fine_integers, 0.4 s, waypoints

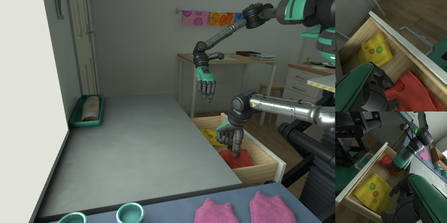R 352 -354 793, 1 0 -100, 1 100 0, 22, tips 15 22 124, 15 73 126, 7 44 74, -10 40 66, -21 39 59. L 349 -102 671, 3 26 -96, 11 96 27, 16, tips 15 -25 125, 15 -68 126, 6 -43 75, -10 -40 66, -22 -39 60. Base. Camera 731 447 1089, -22 -89 -39, -97 23 2
35211,-35357,79335,197,31349,-42,2163,1527,2151,12425,1481,7271,12570,652,4359,7437,-1004,4021,6600,-2104,3885,5945,34899,-10218,67088,1771,30969,4183,1553,1462,-2500,12468,1519,-6779,12566,587,-4327,7463,-967,-3993,6625,-2168,-3942,5972,0,0,0

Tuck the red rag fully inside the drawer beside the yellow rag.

35206,-35286,79356,198,31351,-44,2250,1517,2164,12425,1561,7262,12572,648,4363,7484,-1009,4026,6589,-2075,3885,5948,35015,-10551,70317,1209,31190,3112,1984,1519,-2188,12468,1519,-7028,12566,574,-4330,7476,-971,-3993,6637,-2155,-3943,5979,0,11,1
